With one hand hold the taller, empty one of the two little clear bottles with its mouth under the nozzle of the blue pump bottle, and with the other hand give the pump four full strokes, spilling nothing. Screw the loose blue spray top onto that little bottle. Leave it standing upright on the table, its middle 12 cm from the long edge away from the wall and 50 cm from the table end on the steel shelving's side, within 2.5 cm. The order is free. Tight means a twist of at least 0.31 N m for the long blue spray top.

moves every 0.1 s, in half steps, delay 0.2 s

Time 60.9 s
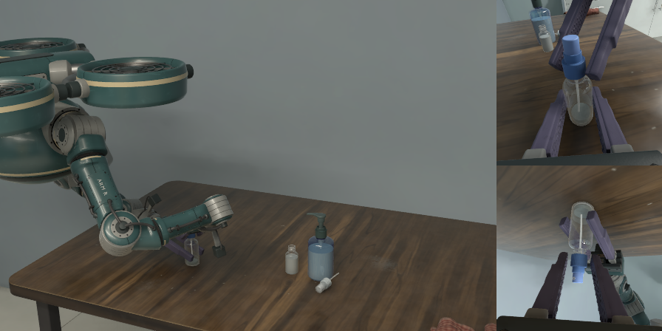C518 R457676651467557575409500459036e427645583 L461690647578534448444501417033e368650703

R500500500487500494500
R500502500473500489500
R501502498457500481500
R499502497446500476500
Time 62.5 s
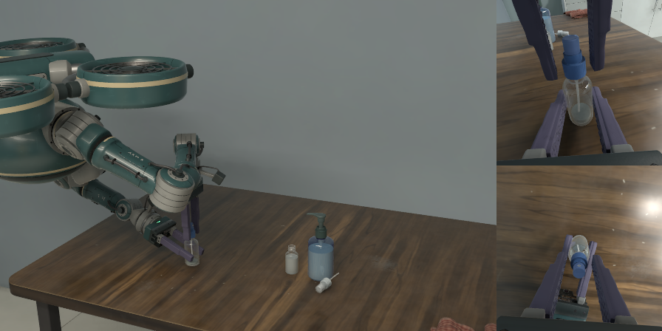C518 R458677650500600500469500405036e454625595 L461690647578534448444501417033e368650703

R497500501500470500500
hold
hold
hold
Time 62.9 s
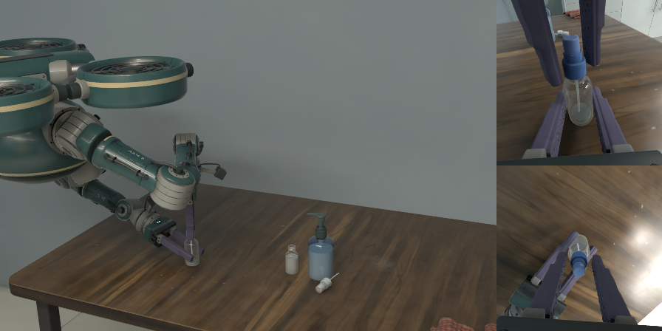C518 R458677650500600500504500400036e454624595 L461690647578534448444501417033e368650703

hold
hold
hold
hold
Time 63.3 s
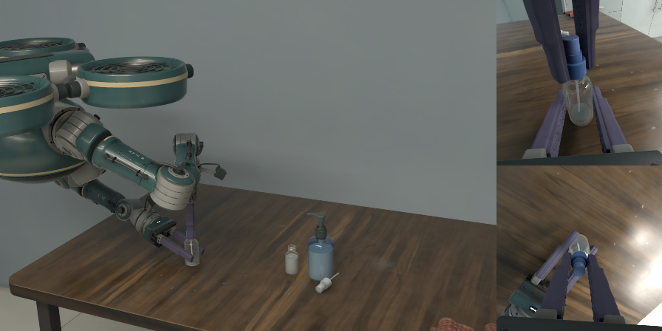C518 R458677650500600500503500400022e454624595 L461690647578534448444501417033e368650703

hold
hold
hold
R500500500500514500500
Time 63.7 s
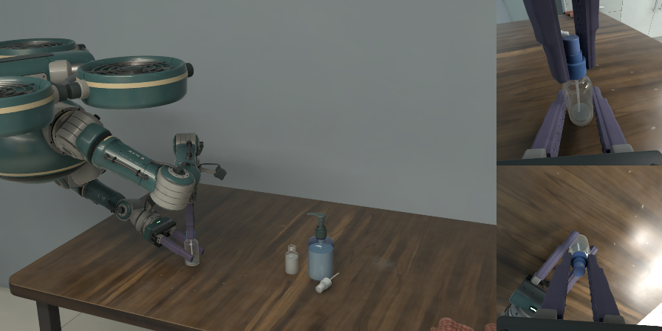C518 R458677650500600500503500400022e454624595 L461690647578534448444501417033e368650703

R500500500500532500500
R500502500500568500500
R500502500500598500500
R500502500500616500500
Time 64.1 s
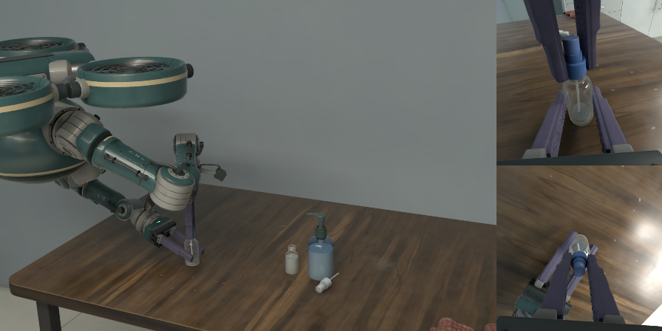C518 R458677650500600500481500402022e454625595 L461690647578534448444501417033e368650703

R500502500500620500500
R500502500500620500500e500500500
R500502500500620500500
R500502500500620500500
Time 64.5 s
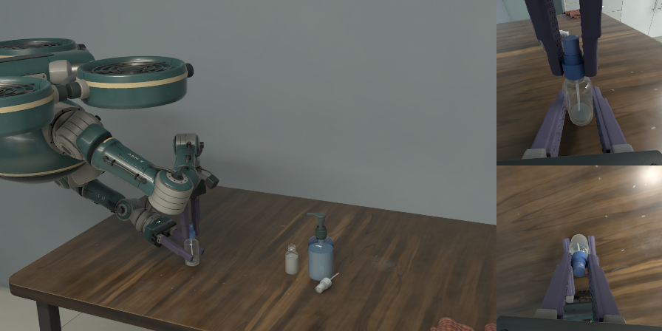C518 R458677650500600500416500446022e453626595 L461690647578534448444501417033e368650703

R500502500498620499500e500500500
R500502500498620499500
R500502500500620500500
R500502500500622500500e501498498
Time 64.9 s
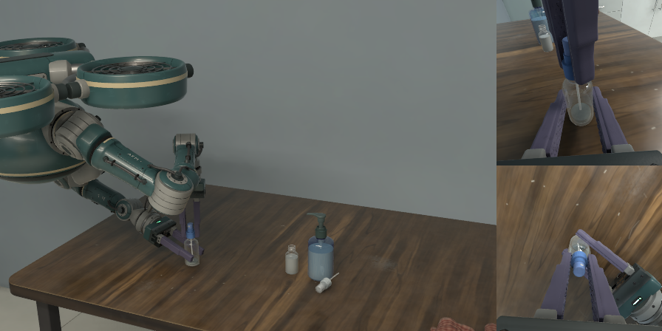C518 R458677650500600500403500526022e453626596 L461690647578534448444500417034e368649703

R500502500500622500500
R500502500500622500500
R500502500500622500500e500498500
R500502500500620500500
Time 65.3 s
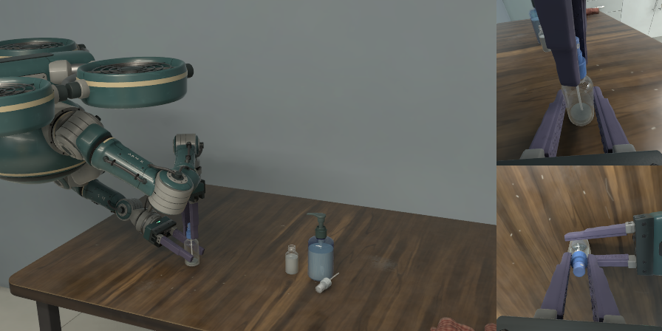C518 R458677650500600500454500589022e453627595 L461690647578534448444500417035e368650703

R500502500500620500500
R500502500498620499500e500500500
R500502500500620500500
R500502500500620500500
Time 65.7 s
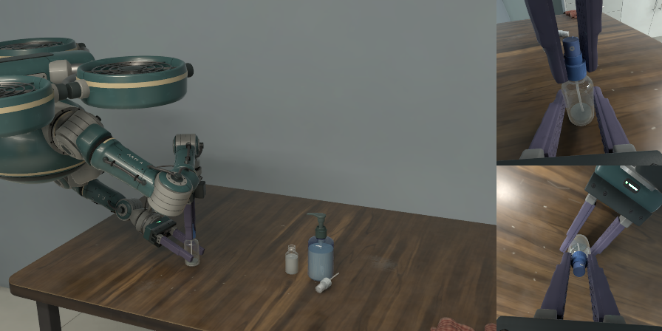C518 R458677650500600500534500594022e453627596 L461690647578534448444500417036e369649703

R500502500500616500500
R500502500500590500500
R500500500500558500500
R500500500500526500500
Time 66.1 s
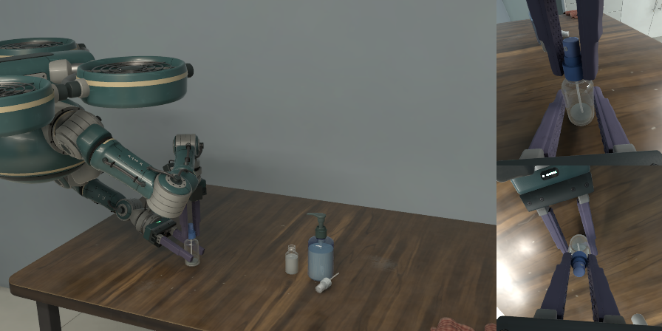C518 R458677650500600500589500545022e452629596 L461690647578534448444500417036e369649703

R500500500500508500500
hold
hold
hold
